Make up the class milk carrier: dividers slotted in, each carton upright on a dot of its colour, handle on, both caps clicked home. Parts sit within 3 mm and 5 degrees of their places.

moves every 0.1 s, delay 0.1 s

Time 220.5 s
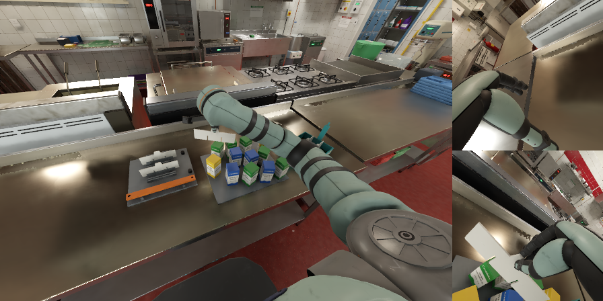C545 R493583362497599515504485599000t513533604i517544605m504544605e561576327 L347557270500600500589500454080t513510603i518411604m503410605e377525185 E478541

R552499514500511501500
R552499514500511501500
R552499514500511500500
R552499513500510500500e530497486
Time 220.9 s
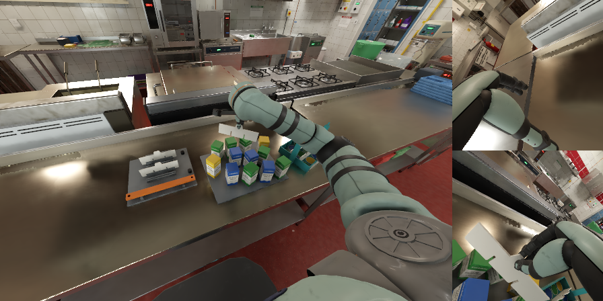C545 R516583369498599515521486597000t513533604i517544605m504544605e580572324 L347557270500600500589500454080t513510603i518411604m503410605e377525185 E478541

R552499513500510500500e528499485
R552498514500511500500e526498485
R552499514500511500500
R552499514500511500500
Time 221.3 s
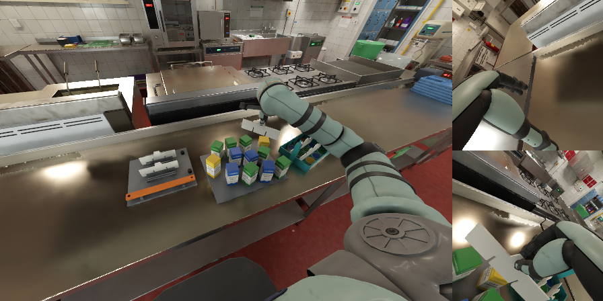C545 R539583376500599514536487592000t513533604i517544605m504544605e593571317 L347557270500600500589500454080t513510603i518411604m503410605e377525186 E478541

R552499514500511500500
R551498513501510500500e514502487
R551498513501510500500
R552499514500511500500
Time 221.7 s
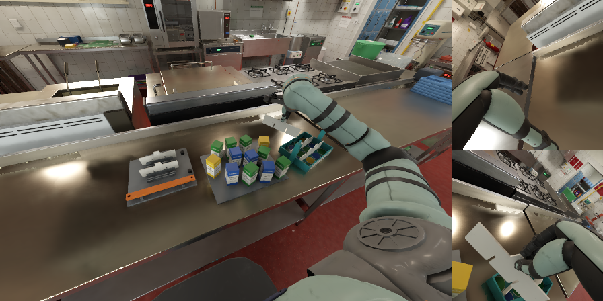C545 R562583383502599514551487585000t513533604i517544605m504544605e602569310 L347557270500600500589500454080t513510603i518411604m503410605e377525186 E478541

R551499514500511500500
R551499513500511500500
R551499513500510500500
R551499513501510500500
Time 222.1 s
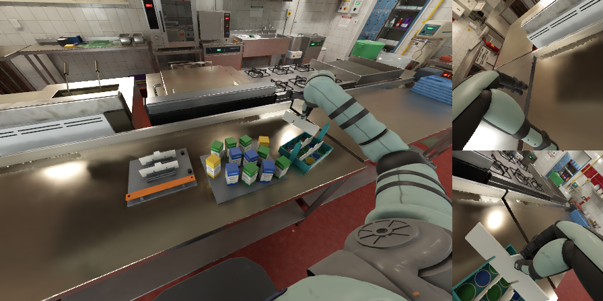C545 R585583390503599513564488576000t513533604i517544605m504544605e607567306 L347557270500600500589500454080t513510603i518411604m503410605e376525186 E478541

R551500513501511500500
R549503513501511500500
R542515511501509500500
R532527509500507500500
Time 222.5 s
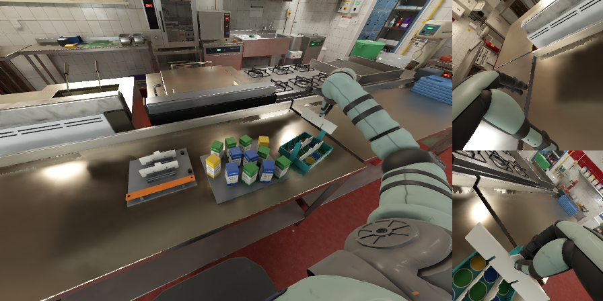C545 R607584396504599513576489564000t513533604i517544605m504544605e608565306 L347557270500600500589500454080t513510603i518411604m503410605e376525186 E478541

R519536505
R507540502
R501534499
R499524499501501500500
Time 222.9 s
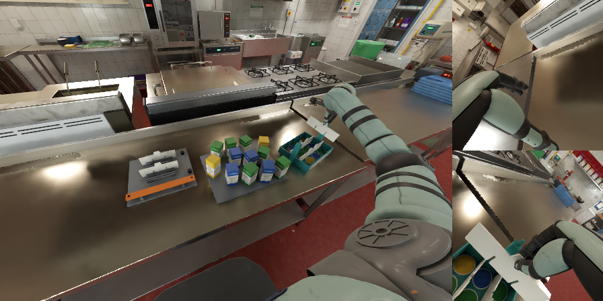C545 R617599399504599512580489560000t513533604i517544605m504544605e607570306 L347557270500600500589500454080t513510603i518411604m503410605e376525186 E478541

R499512499
hold
hold
hold
